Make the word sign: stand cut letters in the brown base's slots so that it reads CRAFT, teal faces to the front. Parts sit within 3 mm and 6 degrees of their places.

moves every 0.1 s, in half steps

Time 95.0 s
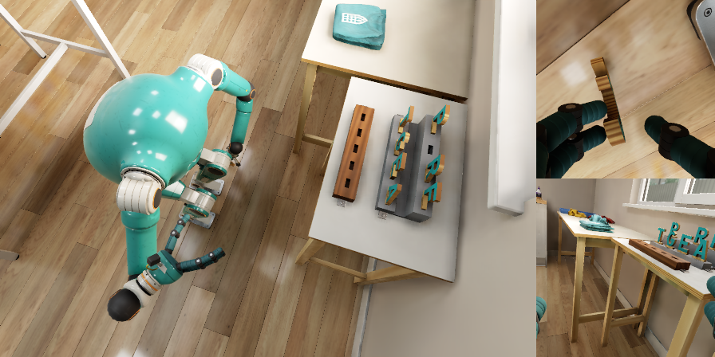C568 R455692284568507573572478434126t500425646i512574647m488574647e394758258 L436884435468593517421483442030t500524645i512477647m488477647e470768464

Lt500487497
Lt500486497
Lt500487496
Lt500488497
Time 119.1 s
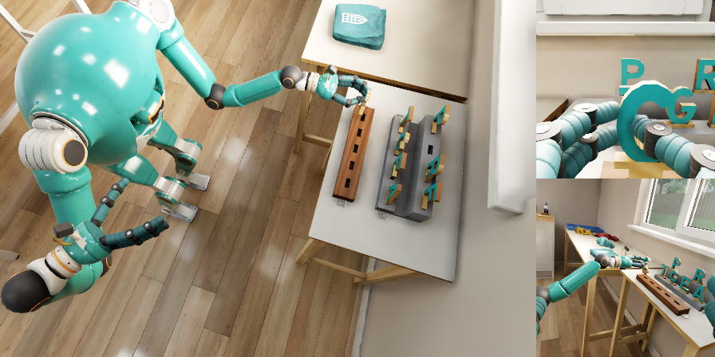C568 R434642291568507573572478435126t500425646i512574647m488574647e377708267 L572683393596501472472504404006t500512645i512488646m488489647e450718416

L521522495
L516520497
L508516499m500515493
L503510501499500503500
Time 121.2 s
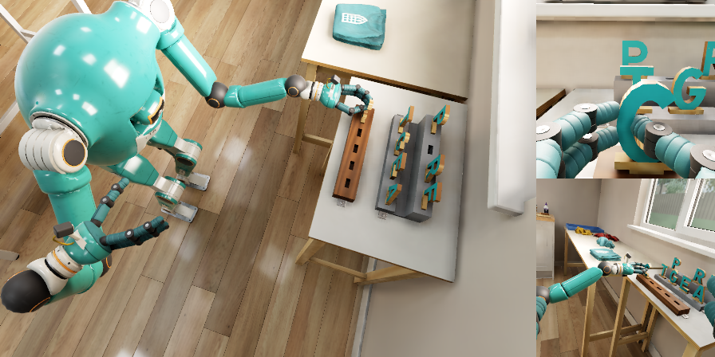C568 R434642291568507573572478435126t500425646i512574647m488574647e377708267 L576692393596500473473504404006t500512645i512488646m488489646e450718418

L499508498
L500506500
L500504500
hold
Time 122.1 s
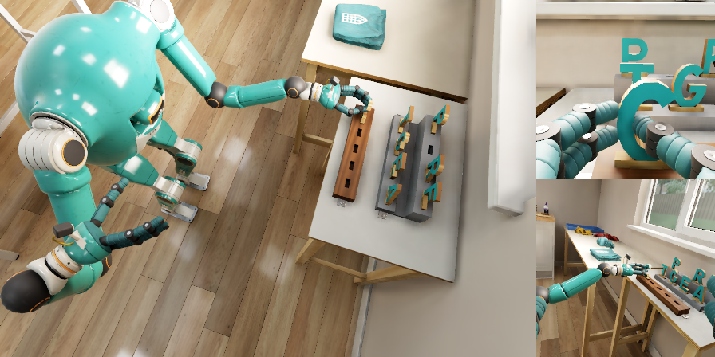C568 R434642291568507573572478435126t500425646i512574647m488574647e377708267 L576693393596500473473504404009t500513646i512487647m488488647e450718419

Lt500503499i500496499m500496499
L498500501t500508499i500492499m500492499
L489496504t500510500i500492500m500491500
L475494507
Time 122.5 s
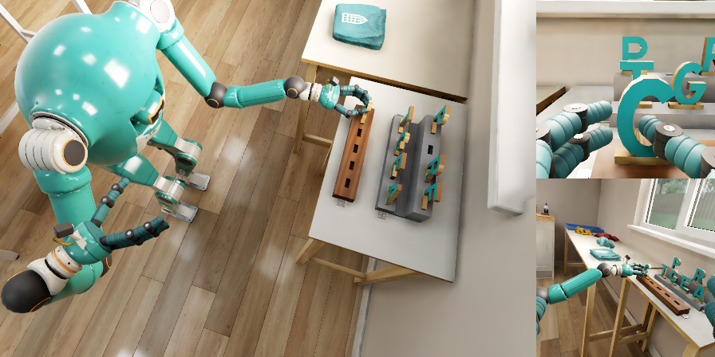C568 R434642290568507573572478435126t500425646i512574647m488574647e377708267 L575694393596501472472504404024t500521645i512480646m488481646e449719419

L464494511
L458494513t500501500e466520512
L455488510m500499500
L454484508
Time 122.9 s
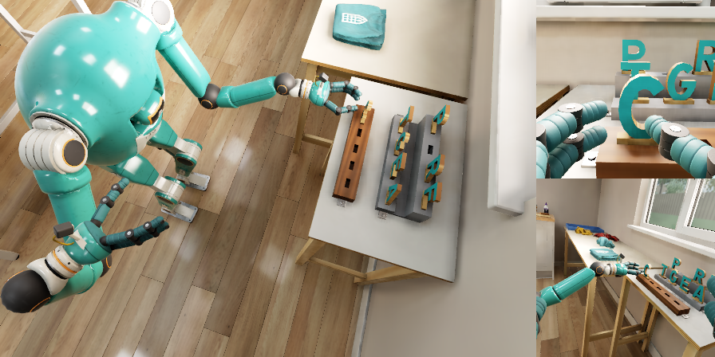C568 R434642291568507573572478435126t500425646i512574647m488574647e377708267 L566692395596501473473504404030t500525645i512477647m488477647e442723420

L465482502
L481486500
L494492500
L498498501
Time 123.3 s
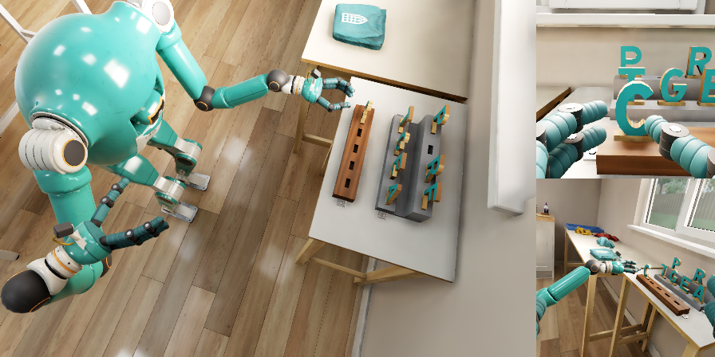C568 R434642290568507573572478435126t500425646i512574647m488574647e377708267 L560689395596501472472504404030t500524645i512477647m488477647e439724419

hold
hold
hold
L501494491500502500500
L502482470499508498500
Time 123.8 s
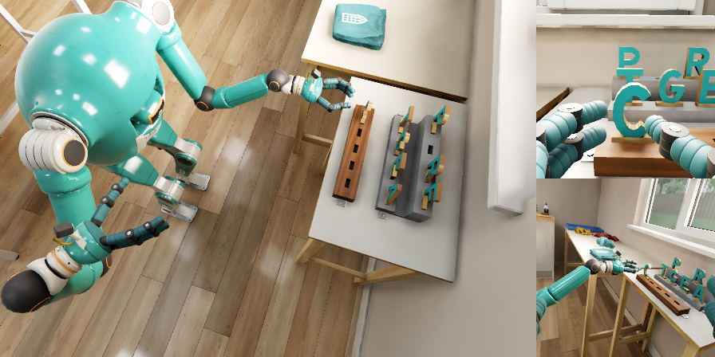C568 R434642291568507573572478435126t500425646i512574647m488574647e377708267 L560689395596501472472504404030t500524645i512477647m488477647e439724419

L502466440499518496500
L498448411501526496500
L489432385502534495500
L477422362505542496500e564466501
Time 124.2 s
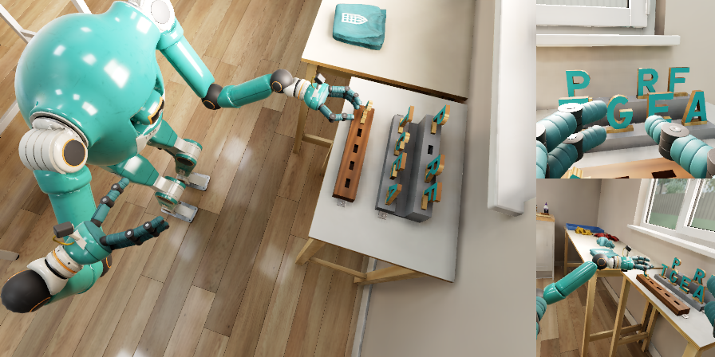C568 R434642291568507573572478435126t500425646i512574647m488574647e377708267 L559676372587497451451506413030t500524645i512477647m488477647e447720418

L462418346509550497500e575456503
L444418342515554495500e582446503
L424424338523558494500e585434502
L409438345532560493500e588422503
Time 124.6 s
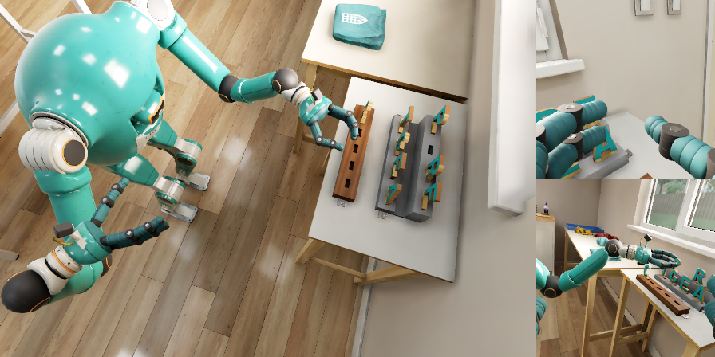C568 R434642291568507573572478435126t500425646i512574647m488574647e377708267 L545659336561504421421518441030t500524645i512477647m488477647e464708418

L401456363540558492500e589410505
L397478390547554494500e583400507
L404498420554548496500e575392507
L419514452557542495500e567384510
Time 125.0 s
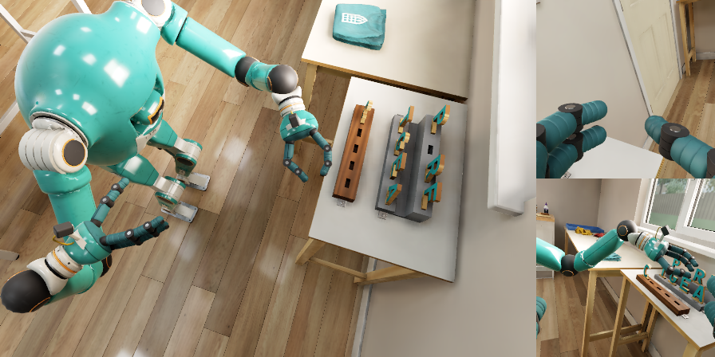C568 R434642291568507573572478435126t500425646i512574647m488574647e377708267 L525656315532529410409534479030t500524645i512477647m488477647e481687418

L440524485560534496500e556382514
L459524515559526498500e546382517
L477522538558520501500e536384519
L495516557556512502500e524390521
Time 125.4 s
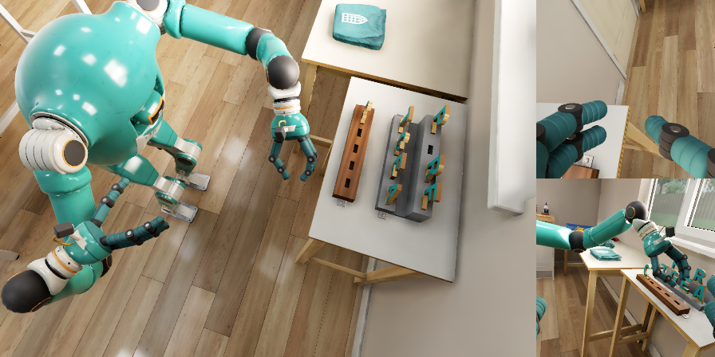C568 R434642291568507573572478435126t500425646i512574647m488574647e377708267 L514663319514569429409537517030t500524645i512477647m488477647e491663422

L505504568550506504500e516396522
L509496573544502504500e509406520
L510490571537500504500e503418520
L511482566529496505500e499430522
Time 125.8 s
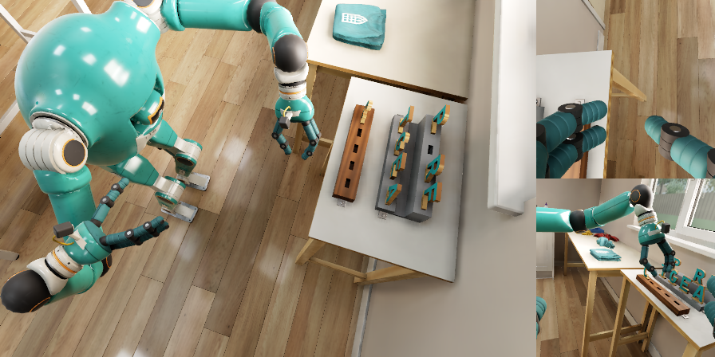C568 R434642290568507573572478435126t500425646i512574647m488574647e377708267 L516662335512588454408527528030t500524645i512477647m488477647e494642427

L510484558524496507500e497446520
L507486544518496504500e497460510
L506490530513498502500e496472508
L503494516507498502500
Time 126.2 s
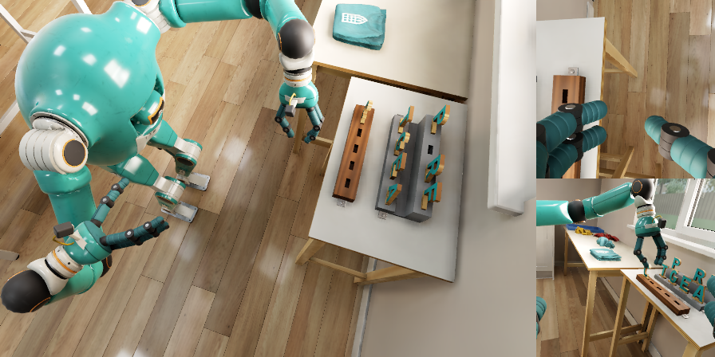C568 R434642290568507573572477435126t500425646i512574647m488574647e377708267 L518659344510593465407521529030t500524645i512477647m488477647e493633430

hold
hold
hold
hold
B501500500
